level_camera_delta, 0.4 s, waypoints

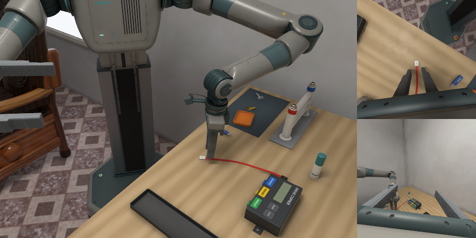R -234 267 442, 98 7 17, 16 15 -98, 128. L 109 687 760, -4 100 0, 1 0 100, 34. Camera 728, 0 59 81, 100 0 0

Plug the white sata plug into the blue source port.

R500500500500500500500 L490506504500513496500
